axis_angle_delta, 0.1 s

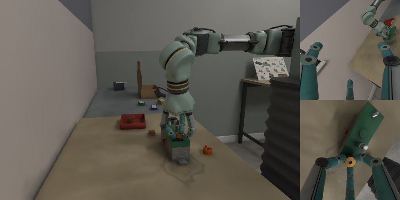R 525 -88 90, -13 -20 -97, -99 4 12, 24, tips 0 -20 146, 18 10 147, -17 10 146. L 417 309 325, 79 -61 -11, -61 -76 -21, 142, tips 0 82 147, 71 -41 147, -71 -41 147. Base. Camera 725 466 337, -18 -96 -23, -98 19 -2

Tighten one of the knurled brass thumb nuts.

right position: 0.0 -0.1 0.0; rotation: 0.00 0.00 -1.00 39.0; gripper: 0.9; thumb: 0.0 1.1 -0.5; index: -1.6 -0.8 -0.8; middle: 1.3 -0.9 -0.7
left position: 0.0 0.0 0.0
base: 0.0 0.0 0.0
